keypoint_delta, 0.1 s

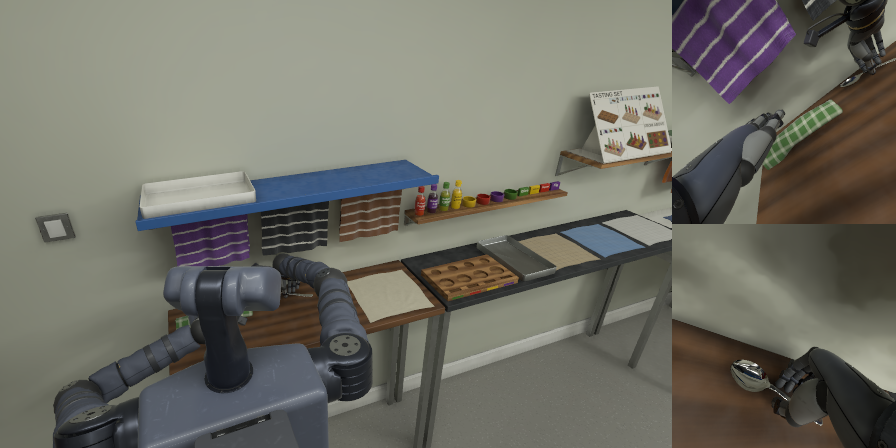R -200 949 1294, 0 100 0, 0 0 100, 13, tips 15 32 124, 21 59 125, 4 61 125, -13 62 122, -28 64 109. L -401 890 1008, -13 94 32, 33 34 -88, 30, tips 56 -104 74, 27 -143 97, 4 -153 102, -18 -145 97, -40 -123 85. Base. Camera 1816, 0 45 89, 100 1 0

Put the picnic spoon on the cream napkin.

R500500500500500506500500494t500502500i500496500m500495500r500495500l500495500 L500500500501502496498499504t500500500i500501501m500500500r500500500l500501500 B500500500
